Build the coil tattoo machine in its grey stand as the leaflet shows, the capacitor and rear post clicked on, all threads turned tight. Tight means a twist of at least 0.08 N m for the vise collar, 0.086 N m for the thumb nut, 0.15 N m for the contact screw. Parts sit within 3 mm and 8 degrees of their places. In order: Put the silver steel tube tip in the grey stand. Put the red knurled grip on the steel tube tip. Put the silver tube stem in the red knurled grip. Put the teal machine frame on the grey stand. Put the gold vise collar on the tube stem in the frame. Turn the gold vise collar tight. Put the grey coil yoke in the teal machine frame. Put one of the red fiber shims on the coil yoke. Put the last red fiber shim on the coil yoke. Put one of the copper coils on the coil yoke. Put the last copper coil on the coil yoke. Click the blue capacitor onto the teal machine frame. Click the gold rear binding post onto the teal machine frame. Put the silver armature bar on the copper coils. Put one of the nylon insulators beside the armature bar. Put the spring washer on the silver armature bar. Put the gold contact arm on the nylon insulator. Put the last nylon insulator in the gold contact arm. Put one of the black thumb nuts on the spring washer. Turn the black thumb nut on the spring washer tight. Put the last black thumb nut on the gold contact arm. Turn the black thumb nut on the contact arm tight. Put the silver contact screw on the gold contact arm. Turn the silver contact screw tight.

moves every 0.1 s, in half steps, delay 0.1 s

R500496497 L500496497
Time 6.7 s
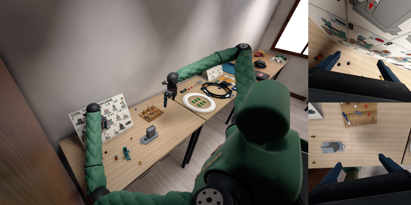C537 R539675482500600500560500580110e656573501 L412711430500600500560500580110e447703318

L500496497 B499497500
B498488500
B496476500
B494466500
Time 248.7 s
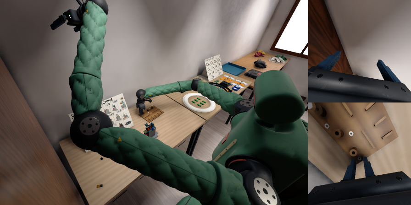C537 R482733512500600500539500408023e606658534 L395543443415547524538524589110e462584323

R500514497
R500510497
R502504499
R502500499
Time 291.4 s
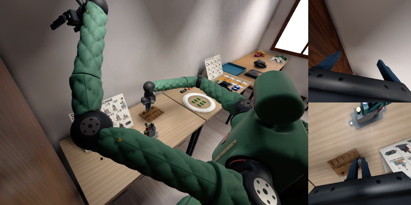C537 R498695479500600500419500441011e609652536 L395543443415547524538524589110e462584324

R496472394500486500500
R496478394500488500500
R497484402500490500500
R497492412500492500500
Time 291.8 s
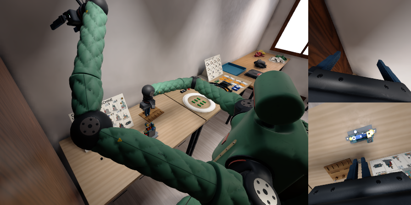C537 R497690459500600500424500435011e599653533 L394543443415547524538524589110e462584324

R499502429500494500500
R498508447
R500510472
R501508489
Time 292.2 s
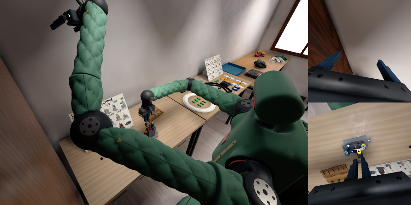C537 R496691446500600500427500432011e589655529 L395543443415547524538524589110e462584324

R503504497
R503502497
hold
hold
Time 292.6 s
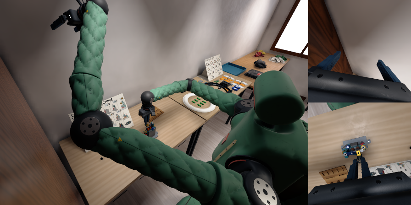C537 R496693445500600500426500432011e589656528 L395543443415547524538524589110e462584324

hold
hold
hold
hold
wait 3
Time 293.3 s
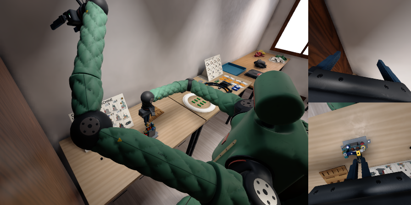C537 R496693445500600500426500432011e589656528 L395543443415547524538524589110e462584324

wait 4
R500498497499500498500
R502500496
R502502496
R500502497
R500502497
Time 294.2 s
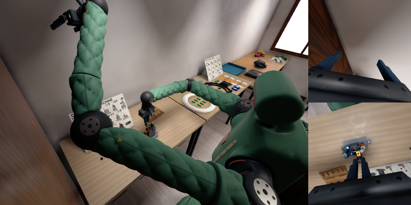C537 R496694445501600500426500432011e589657528 L395543443415547524538524589110e462584324

R502504496
R502506496
R500508497
R500508497e496500498
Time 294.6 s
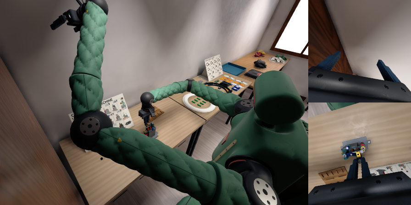C537 R496695445501600500426500432011e589657528 L395543443415547524538524589110e462584324

R500504497e496500498
hold
hold
hold
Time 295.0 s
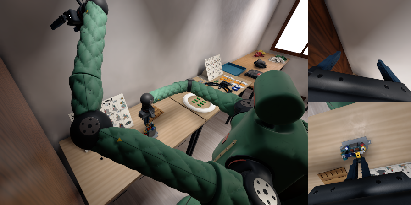C537 R496697445501600500426500432011e589657528 L395543443415547524538524589110e462584324

R502498496500500500510
R502498496500500500505
hold
hold
hold
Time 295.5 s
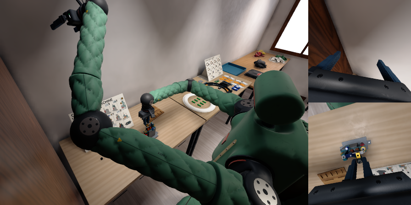C537 R496697445501600499426500432016e589657528 L395543443415547524538524589110e462584324

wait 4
R502492499
R502486499
R500476497
R498470494501498502500
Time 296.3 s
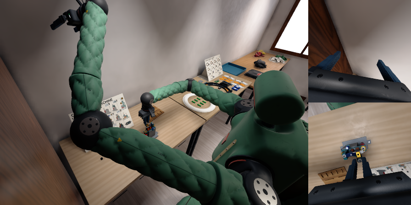C537 R496695445501600499426500432016e589657528 L395543443415547524538524589110e462584324

R479472484501488502500
R457478473500474500500
R440484464500456500500
R436492462500442500500
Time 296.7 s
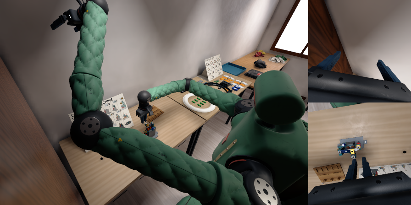C537 R490690442500600500437500422016e583654526 L395543443415546524538524589110e462584324

R438498463500436500500
R441500463501436502500
R444502466500436503500
R444506466498434501516
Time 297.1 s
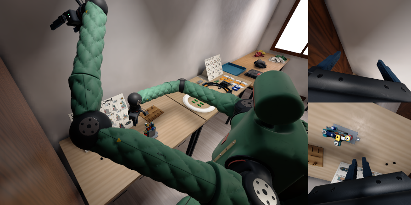C537 R476691434500600500481500402016e570653519 L394543443415547524538524589110e462584324

R445510468500434500500
R445512468501434502500
R445512468500434503500
R446514469498434501500
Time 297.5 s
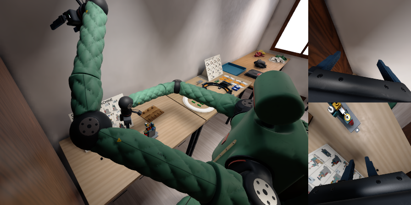C537 R463694427501600500530500405032e558652511 L394543442415547524538524589110e462584324

R448518468500434500500
R449520469501434502500
R449524469500434503500
R449528469498436501500
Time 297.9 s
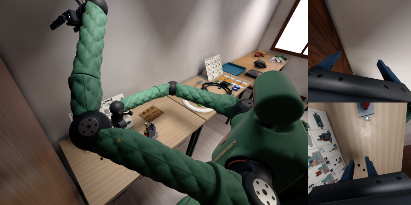C537 R451698421501600500573500432032e549651502 L394543442415547524538524590110e462584324

R450532471500434500500
R449536472501434502500
R452544472500436503500
R453550471498438501500
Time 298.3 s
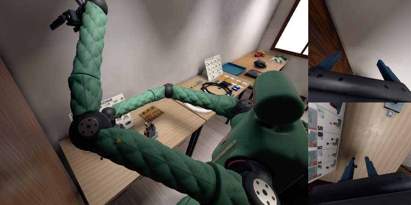C537 R439707414501600500597499476032e540652493 L394543442415547524538524590110e462584324

R456558474498440501500
R460568476500444503500
R468568483501464502500
R476562486501484502500
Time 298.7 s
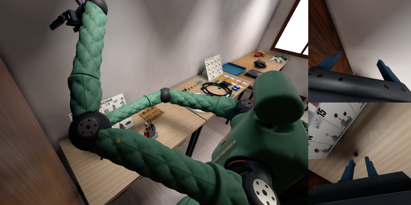C537 R429721408500600500598500518032e533656483 L394543442415547524538524590110e462584324

R488546492
R497534497498498501500
R500518500
R500508500
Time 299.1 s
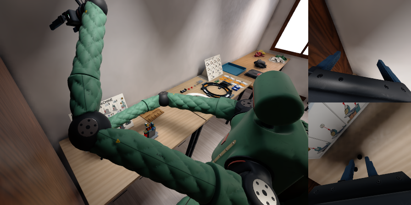C537 R426731407500600500597500523032e531661477 L394543442415547524538524590110e462584324

hold
hold
hold
hold
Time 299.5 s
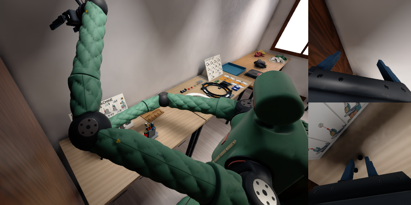C537 R426732407500600500597500523032e531662477 L394543442415547524538524590110e462584324

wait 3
R504496502
R505496503
hold
hold
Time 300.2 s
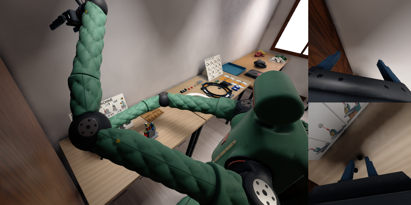C537 R426732407500600500597500523032e531662477 L394543442415547524538524590110e462584324

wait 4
R504506502
R505516503
R504518502
R503514500
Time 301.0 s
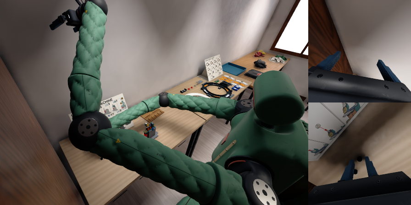C537 R426734407500600500597500523032e531663477 L394543442415547524538524590110e462584324

R503508500
R503504500
R503500500
hold
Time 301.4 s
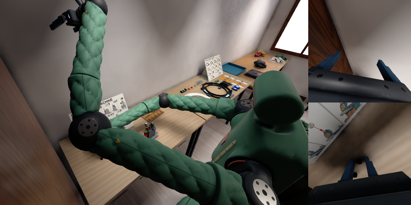C537 R426737408500600500597500523032e532664477 L394543442415547524538524590110e462584324

R503496500501500502479
hold
hold
hold
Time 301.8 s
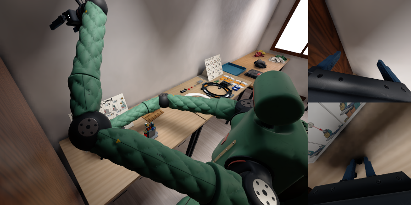C537 R426737408500600500597500523015e532664477 L394543442415547524538524590110e462584324

hold
hold
R503484500
R504470502
R514450507500498500500
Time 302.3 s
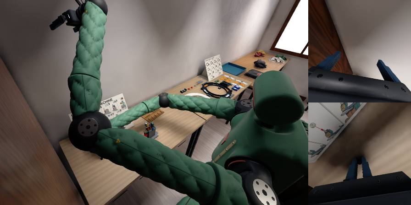C537 R426735407499600500597500523014e532664477 L394543442415547524538524590110e462584324

R524432511499494498500
R539418520499480498500
R553410527500466500500
R563418533500458500500
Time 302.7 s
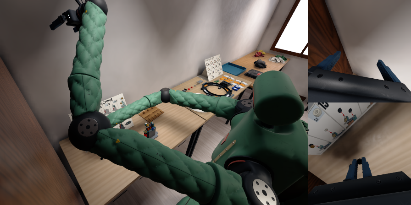C537 R432721411499600500594501533014e534657484 L394543442415547524538524590110e462584324

R570422535500452497500
R574432537500448497500
R574438537499448498500
R579446539499448498500
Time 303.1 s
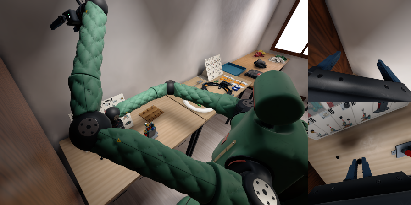C537 R447705418499600500576501565014e543647497 L394543442415547524538524590110e462584324

R580450541502446499500
R580456541502446499500
R583458541500446497500
R584464542500446497500
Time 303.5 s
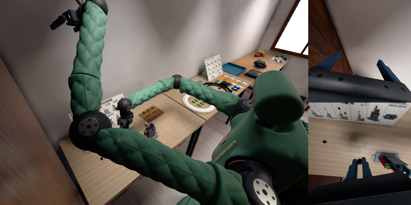C537 R464695427499600500544500590014e556641511 L394543442415547524538524589110e462584324

R585468541500446497500
R588474544499446498500
R588480544499446498500
R591486545502448499500
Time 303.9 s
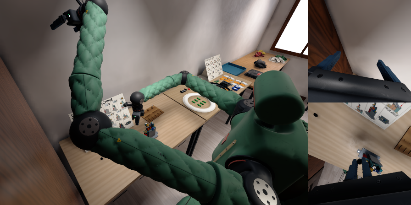C537 R483689437499600500504500600014e572637522 L394543443415547524538524589110e462584324

R590494543502452499500
R584506540499462498500
R575518534499472498500
R554530525502484499500
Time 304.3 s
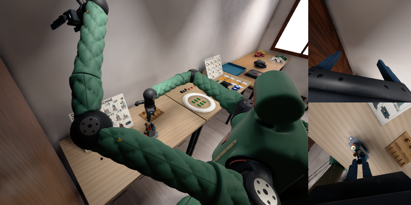C537 R502689447499600500472500596014e592637532 L395543443415546524538524589110e462584324

R535534515
R515524506
R504512499
R502506496
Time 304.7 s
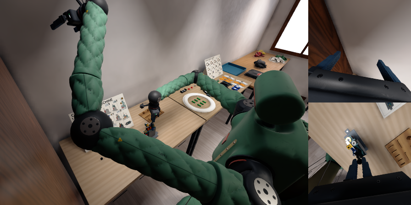C537 R508695451500600500468500595014e601640535 L394543443415547524538524589110e462584324

hold
hold
hold
hold
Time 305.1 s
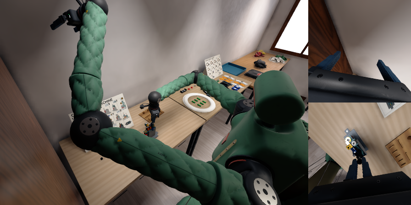C537 R508696451500600500468500595014e601640535 L395543443415547524538524589110e462584324

R500498497
hold
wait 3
R501496494
R499498493
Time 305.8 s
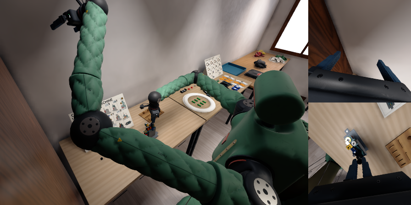C537 R508696450500600500468500595014e601640535 L395543443415547524538524589110e462584324

hold
hold
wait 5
R500498497500498500500
hold
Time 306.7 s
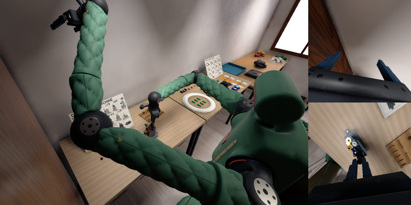C537 R508696450500600500468500595014e600641535 L395543443415547524538524589110e462584324

R500500497
R502500499
R502502499
R500506497
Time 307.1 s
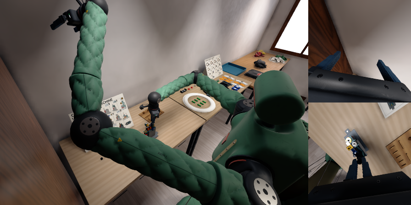C537 R508697450500600500467500594014e601641535 L395543443415547524538524589110e462584324

R502508496
R502508496
R500504497
R500500497
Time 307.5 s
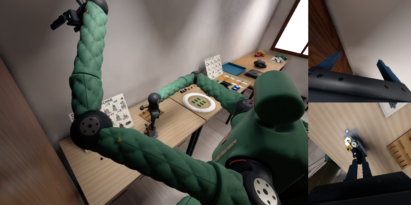C537 R508699450500600500467500594014e601642535 L395543443415547524538524589110e462584324

hold
hold
R500498497500546500500e493502498
R500498497500592500500
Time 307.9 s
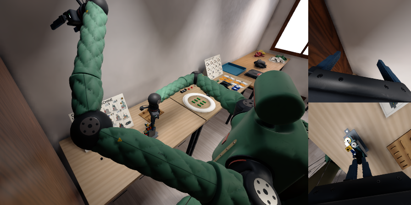C537 R508699450500600500472500596014e601642535 L395543443415547524538524589110e462584324

R500498497500606500500
R500498497500610500500
R502498496501610502500e495514497
R502498496501608502500
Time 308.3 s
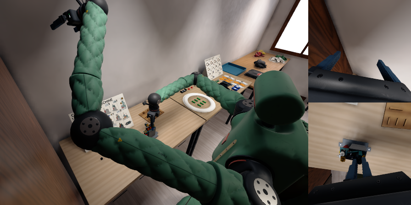C537 R508699450500600500558500581014e601644535 L395543443415547524538524589110e462584324

R500498497500610500500e496512498
R500498497500608500500
R500498497500610500500
R502498496500608500500
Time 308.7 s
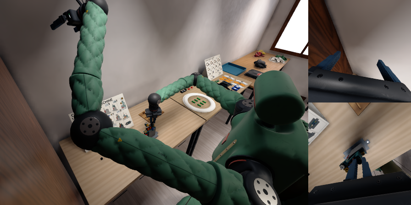C537 R508699450500600500598500521014e601645535 L395543443415547524538524589110e462584324

R502498496500608500500e495512497
R500498497501608502500
R500498497500608500500
R500496497500610500500
